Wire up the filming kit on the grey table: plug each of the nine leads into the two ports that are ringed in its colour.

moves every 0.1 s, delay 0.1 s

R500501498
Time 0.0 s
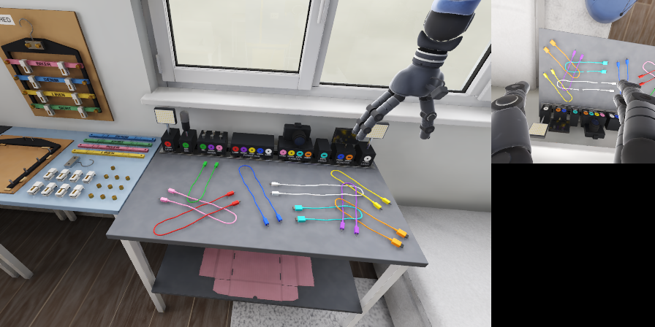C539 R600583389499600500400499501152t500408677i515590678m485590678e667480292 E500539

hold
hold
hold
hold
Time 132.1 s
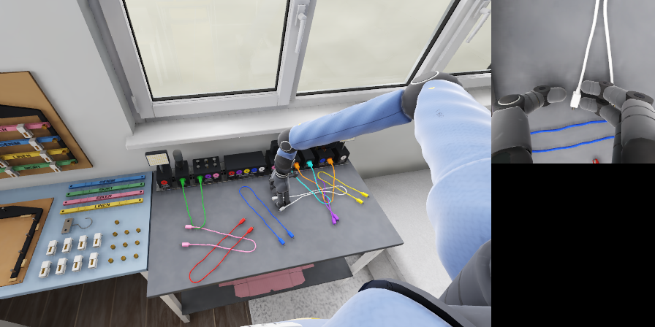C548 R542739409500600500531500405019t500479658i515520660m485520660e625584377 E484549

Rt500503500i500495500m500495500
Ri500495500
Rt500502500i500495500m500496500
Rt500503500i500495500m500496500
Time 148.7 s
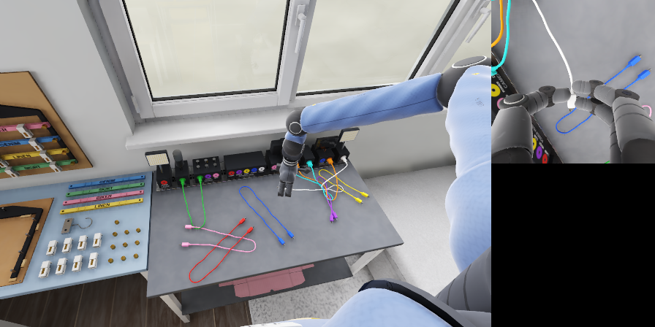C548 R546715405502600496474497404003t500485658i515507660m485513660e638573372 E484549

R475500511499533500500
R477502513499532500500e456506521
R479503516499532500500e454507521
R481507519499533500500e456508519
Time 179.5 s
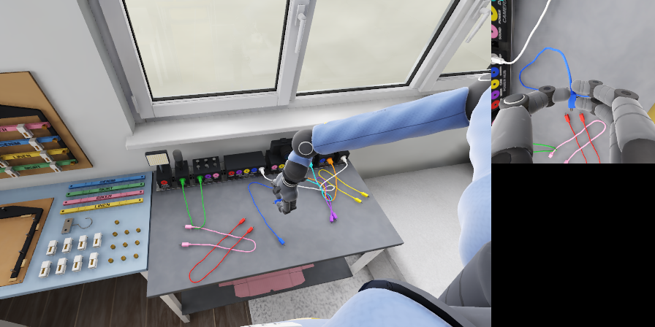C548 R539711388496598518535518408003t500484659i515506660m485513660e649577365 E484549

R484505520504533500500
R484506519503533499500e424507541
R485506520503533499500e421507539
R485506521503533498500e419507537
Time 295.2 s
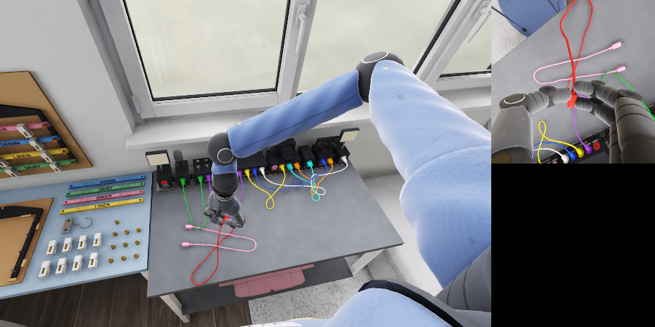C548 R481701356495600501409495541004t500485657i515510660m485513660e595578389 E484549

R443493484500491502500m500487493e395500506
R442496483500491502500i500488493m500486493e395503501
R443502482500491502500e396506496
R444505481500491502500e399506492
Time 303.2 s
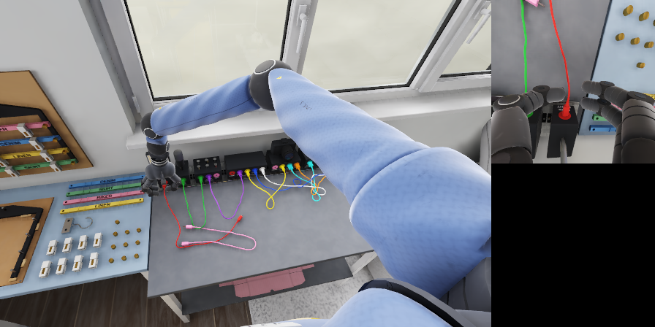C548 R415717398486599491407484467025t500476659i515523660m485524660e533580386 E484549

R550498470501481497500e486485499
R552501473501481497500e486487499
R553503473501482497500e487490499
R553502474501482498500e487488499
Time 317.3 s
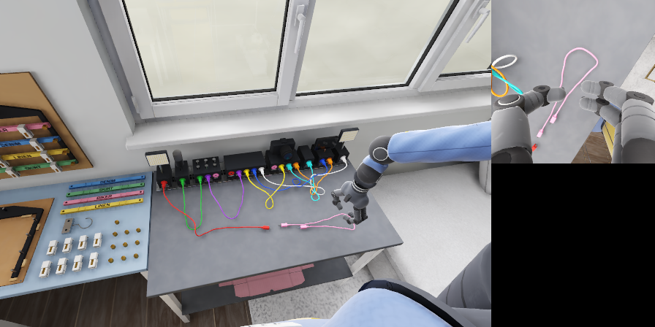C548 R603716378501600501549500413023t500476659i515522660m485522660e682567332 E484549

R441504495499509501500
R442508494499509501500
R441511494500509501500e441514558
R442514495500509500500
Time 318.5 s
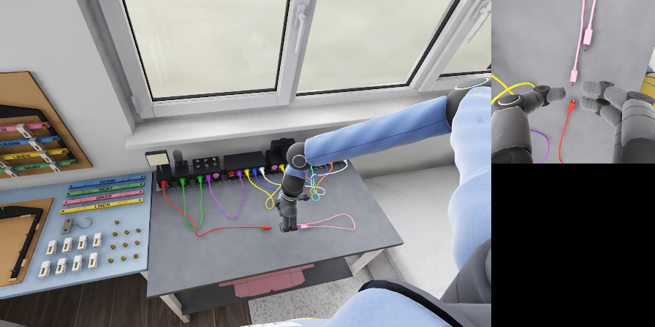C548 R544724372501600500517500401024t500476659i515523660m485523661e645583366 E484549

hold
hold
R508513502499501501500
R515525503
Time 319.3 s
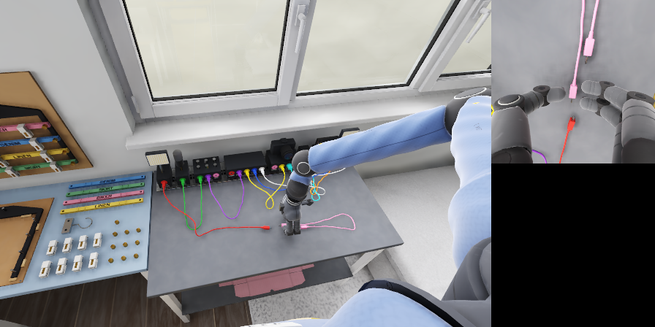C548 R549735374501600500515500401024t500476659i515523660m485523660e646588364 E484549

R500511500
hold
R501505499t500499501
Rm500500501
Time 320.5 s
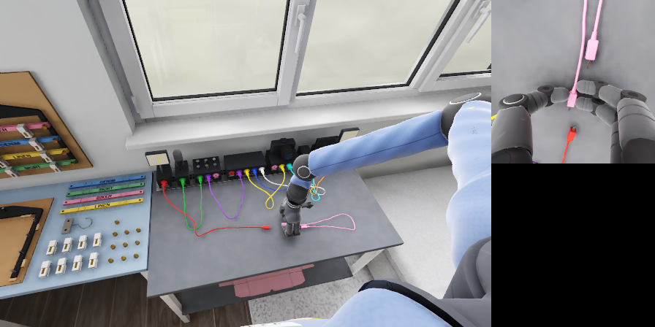C548 R550739374500600500515500401009t500483659i515514660m485514660e645590364 E484549

Ri500495500m500501500
Ri500494500
Ri500494500
Rt500508496i500494496m500493497
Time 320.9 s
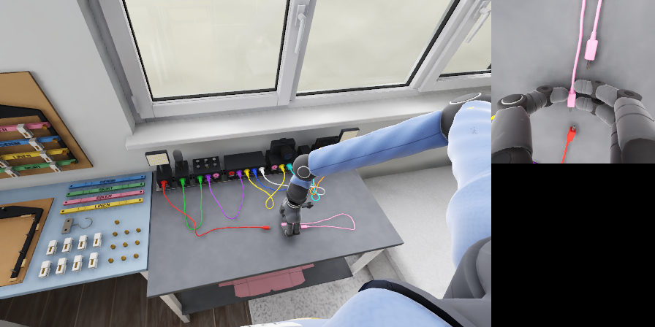C548 R550739374501600500515500401009t500481659i515509661m485515660e645590364 E484549

Rt500516491i500489492m500487493
Rt500522487i500485489m500482490
hold
Ri500484490m500483491
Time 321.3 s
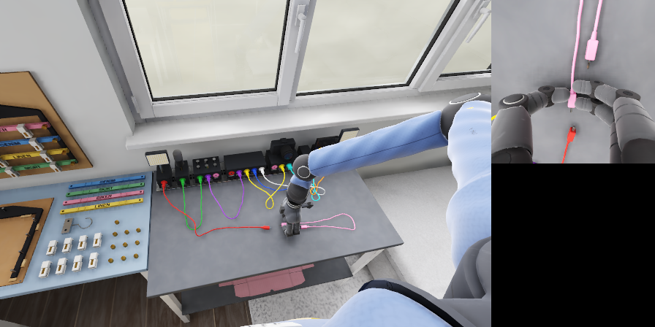C548 R550739374501600500515500401004t500484658i515508660m485513659e645590364 E484549

Rt500520487m500482491
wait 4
R501502499
hold
hold
hold
R500490499e477492518
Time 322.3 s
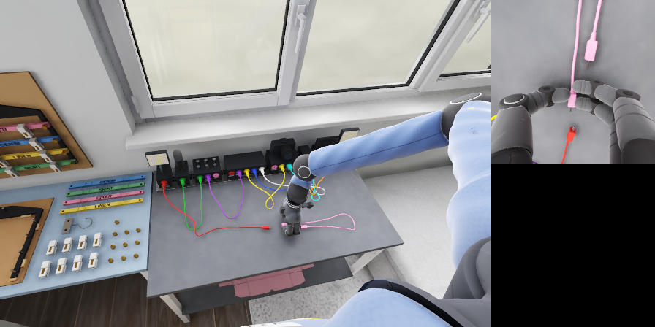C548 R550739374500600500515500401004t500484658i515508660m485513660e646590364 E484549

R500476499500501500500e481484518
R500465500499506500500e483481517
R498461500498512500500e481481518
R488456505497519500500e471479525
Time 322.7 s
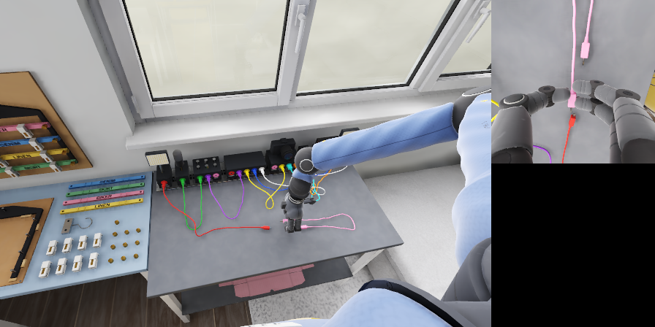C548 R550728374500600500509500400004t500484658i515508660m485513660e648585363 E484549

R477455510496523499500
R461466516495526499500
R450480520495526499500
R442491521495527500500
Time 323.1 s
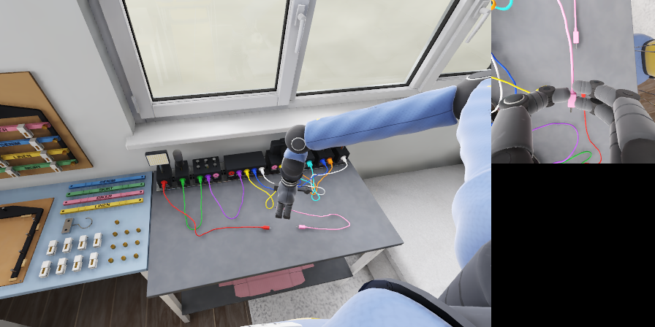C548 R538711378500600495476495403004t500484658i515508660m485513660e646578367 E484549

R441495521496526500500e420506541
R441499521496526501500e419508537
R441502522496526501500e421511532
R442506521497527502500e422515527
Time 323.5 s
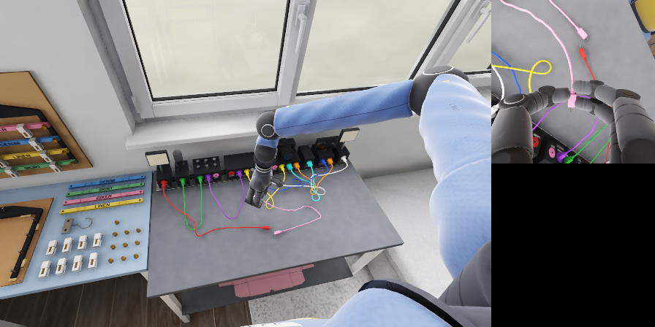C548 R514709387497599490442490419004t500484658i515508660m485513660e627581377 E484549

R443510521497527502500
R444512521497526503500
R445513523498526503500
R449517526499526503500
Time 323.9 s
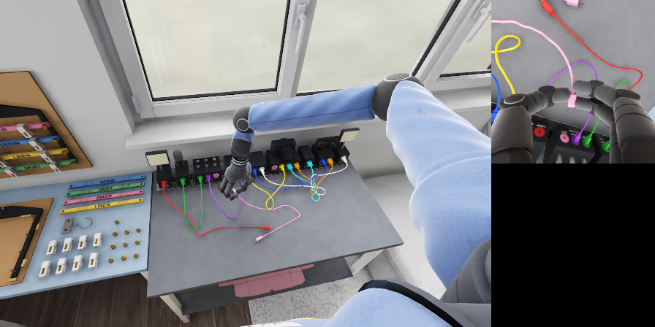C548 R490712396490599487417484447004t500484658i515508660m485513660e609588382 E484549

R455521530499525503500
R469524531499520503500e439518506
R483523530500514503500e447513505
R493520525501507502500
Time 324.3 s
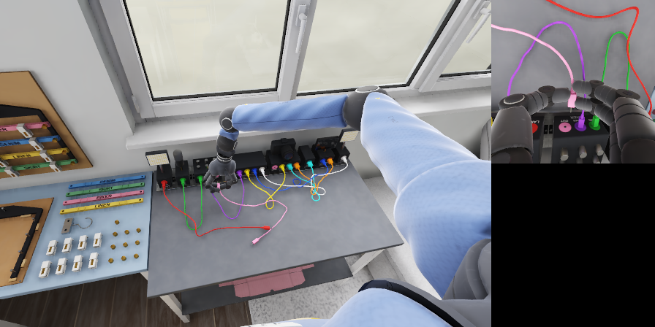C548 R474720408483598488405480476004t500484658i515508660m485513660e595597384 E484549

R497517521
R499510512
R502505505
hold
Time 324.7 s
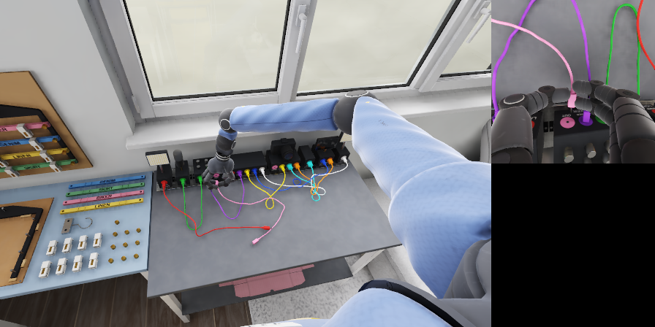C548 R471725415481598489404479480004t500484658i515508660m485513660e589601383 E484549

hold
hold
hold
hold
R502501500
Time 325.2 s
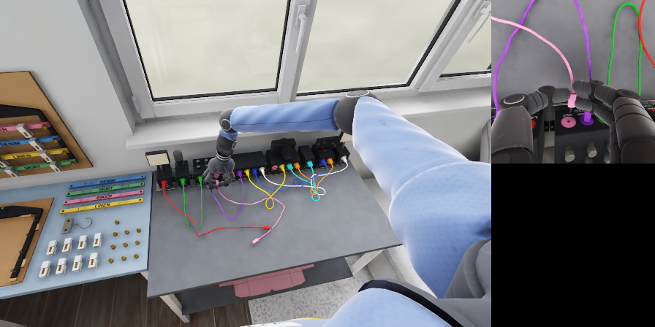C548 R472725415481598490404479480004t500484659i515508660m485513660e589601384 E484549

hold
hold
hold
R501502505
R500503510500499500500
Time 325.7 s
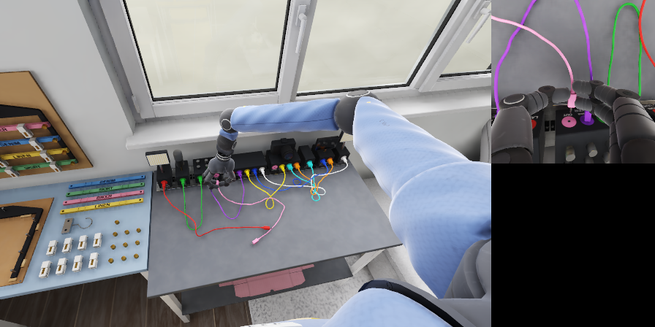C548 R472725415481598490404479480004t500484659i515507660m485513660e590600383 E484549

R499504512
R498504511500499500500t500521486i500484490m500482490
R499504509500499500500
R499503507
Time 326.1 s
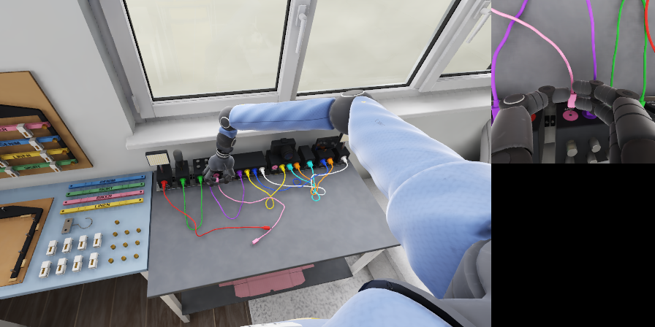C548 R471726420481598489405479478004t500484659i515507659m485513660e586601384 E484549

R500503506
R500503505
R500502504
R500501504
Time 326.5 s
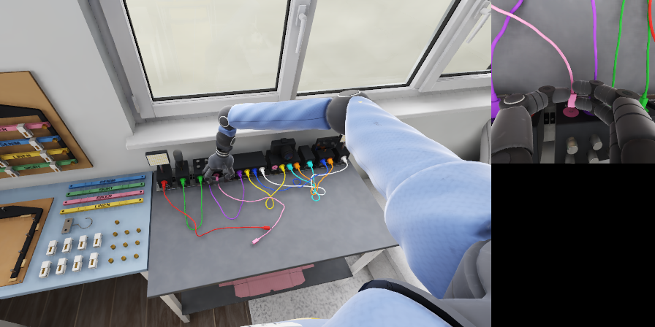C548 R471727422481598489405480478003t500484659i515507659m485513660e584601384 E484549

R500501504
R500500504
hold
hold
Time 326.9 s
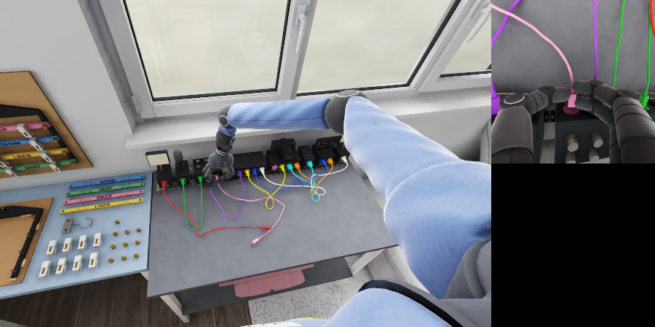C548 R471727423482598489405480478004t500484659i515507659m485513660e583601384 E484549

hold
R500501504502500501500
R500502506503500501500
R500502508504500501500
R499502510504500501500
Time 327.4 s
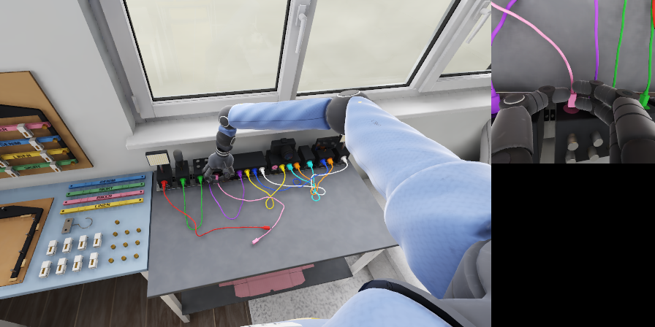C548 R471727424481598492405480477003t500484659i515507659m485513660e584601385 E484549

R499502512504500501500
R499503511
R499501512497501499500
R499500512493501499500
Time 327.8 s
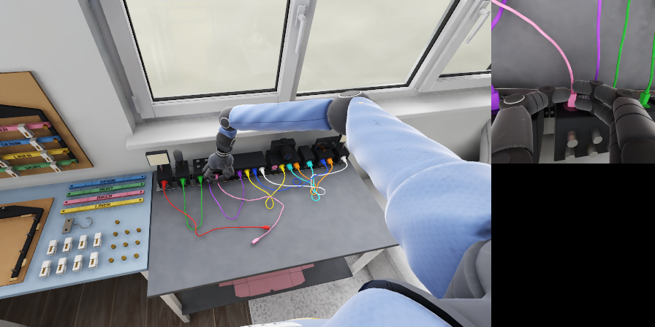C548 R470727426480598495405480476004t500484659i515507659m485513660e584601385 E484549

R499503511501501500500
R500505509511501502500e486496503
R501504507
R502503505500500500500
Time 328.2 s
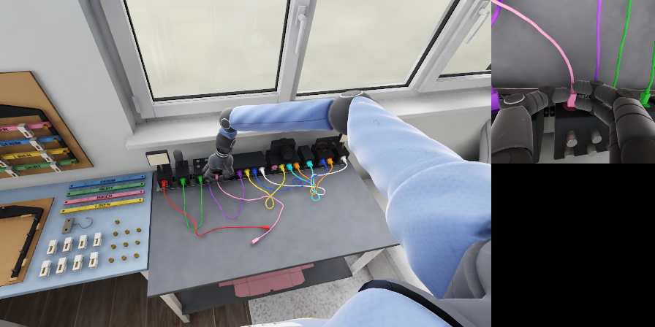C548 R470727426480598498405480476003t500484659i515508659m485512660e586601385 E484549

R501502504
hold
hold
R502502502
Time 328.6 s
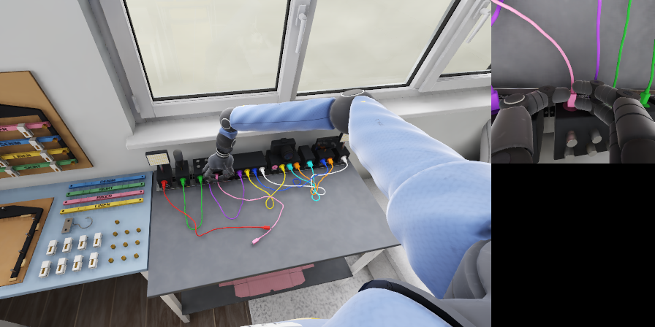C548 R470727425480598498405480476003t500484659i515508659m485512660e586600385 E484549

R502502499
hold
hold
R502502500499500500500
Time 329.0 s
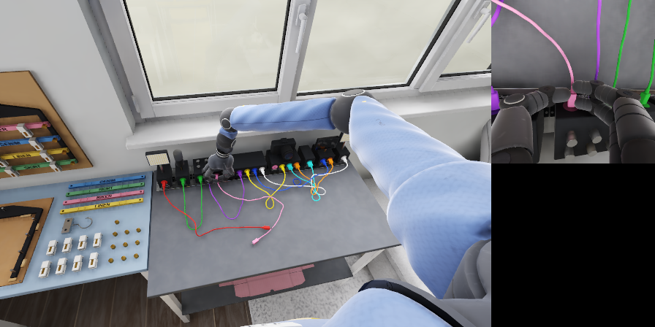C548 R470727425480598498405480476003t500484659i515508659m485512660e587600384 E484549

R502502502t500515491i500491495m500488493
Rt500502497i500504499m500500497
R502502501t500492501i500514501m500509499
R501502500t500491502i500515502m500510500
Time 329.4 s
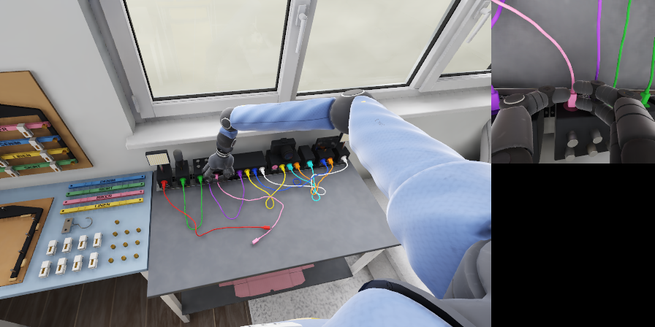C548 R470727425480598497405479476006t500484658i515510658m485515660e587600384 E484549

R501501498t500490502i500513502m500509500
R502494490t500497500i500505501m500507501
R504487481t500500499i500501500m500506501
R506483474500497500500i500499500m500501501
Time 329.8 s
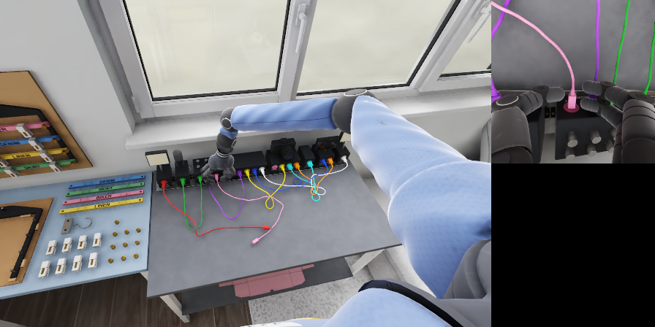C548 R471725422480598497405480476027t500475659i515524660m485524660e588600384 E484549

R508483473500494499500m500498501
R509484472500486499500m500497500
R511487472500479498500e471481511
R516491469500472497500
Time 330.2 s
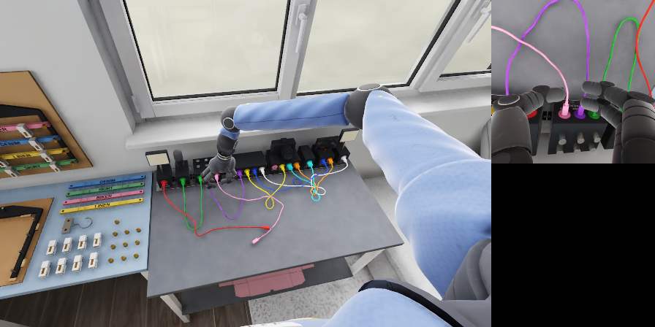C548 R474718411481598496409481463025t500476659i515523660m485523660e595596384 E484549

R520493466500468497500
R526496464500466497500
R528498464501466497500
R529501464501466497500e471484510
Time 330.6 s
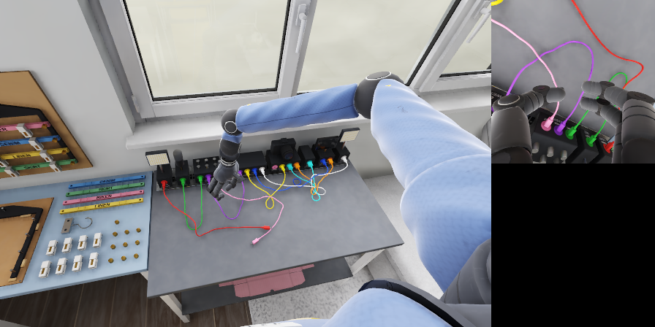C548 R482714397489599491434486427025t500476659i515523660m485523660e599589385 E484549

R529503465502466498500e471484510
R530504465502466498500
R530506466502467498500
R529508465502466499500
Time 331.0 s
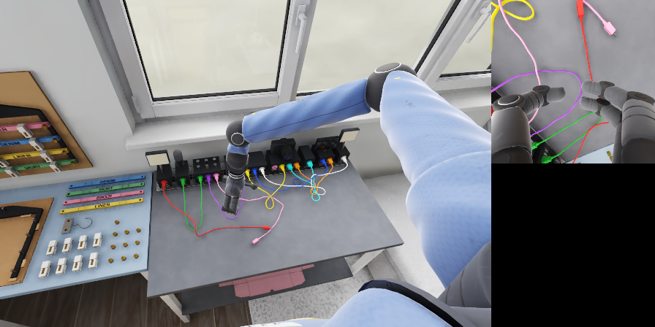C548 R494715382496600492476491403025t500476659i515523660m485523660e604583386 E484549

R529511465502466499500
R529513466502466500500e470498508
R528513467502467500500e470497509
R527513468502468501500e471499508
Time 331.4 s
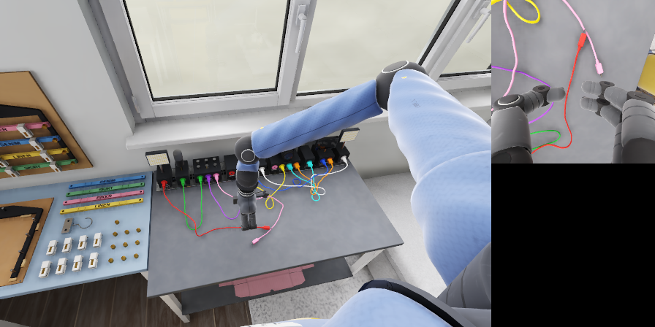C548 R506719368501600496524496403025t500476659i515523660m485523660e609581385 E484549

R525513470502470501500
R521511475502476501500
R516509481501482501500
R508505490500490501500
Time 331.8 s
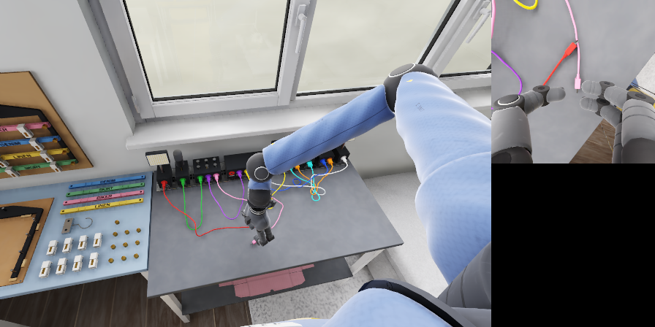C548 R514723357501600500559500419024t500476659i515523660m485523660e613582383 E484549

R504504496
hold
hold
hold
hold
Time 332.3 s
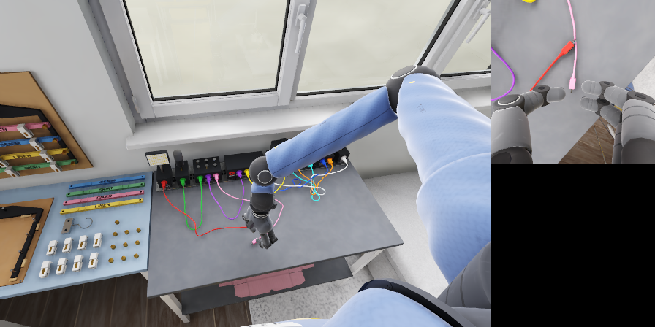C548 R516724355500600500564500423024t500476659i515523660m485523660e615583382 E484549

R503514502
R504527503
R504534503500501500500e456519510
R503531503e456517510
